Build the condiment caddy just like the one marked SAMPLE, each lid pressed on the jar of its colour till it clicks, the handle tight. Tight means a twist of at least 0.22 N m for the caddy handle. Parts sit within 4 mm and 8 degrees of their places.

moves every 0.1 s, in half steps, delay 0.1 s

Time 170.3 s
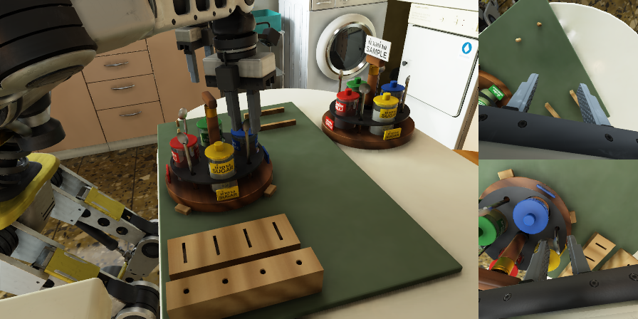C532 R498563376504600496586494449028e456507318 L471564455500600500552500585059e425503510

R512438471501500502500
R526446442501500504532
R535458420503500503500
R541468410503500503500
R541472405503500503500
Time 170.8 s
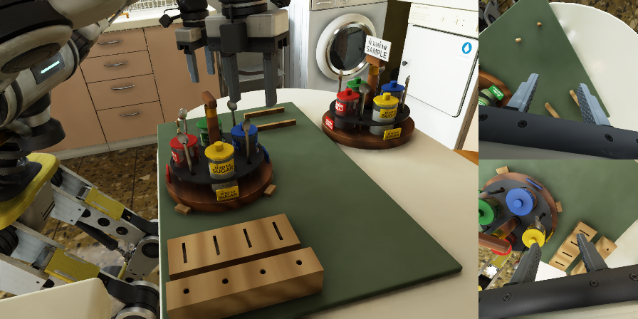C532 R503548365502600497586497449060e453504315 L471564455500600500552500585059e425503510

R540476408
R534492422503500501500
R527510439e496504489
R514512466e498502494
hold
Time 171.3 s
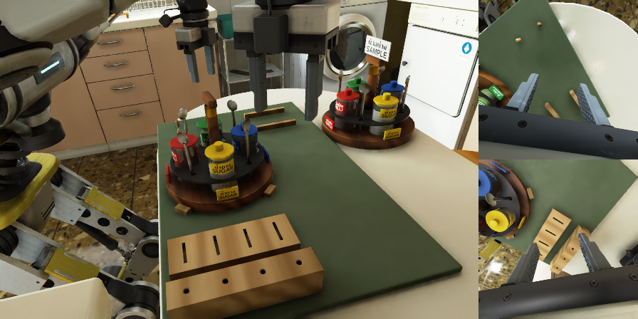C532 R513544343500600500586500449060e451506309 L471564455500600500552500585059e425503510

hold
hold
hold
hold
hold
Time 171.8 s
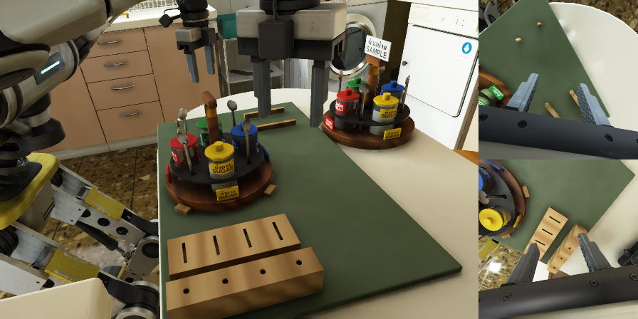C532 R513545342500600500586500449060e451506309 L471564455500600500552500585059e425503510

hold
hold
hold
hold
hold
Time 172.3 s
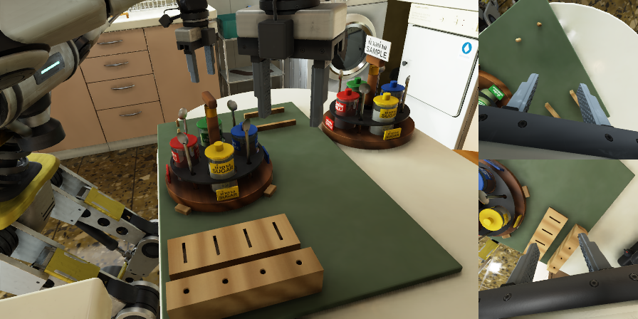C532 R513545342500600500586500449060e451506309 L471564455500600500552500585059e425503510

done
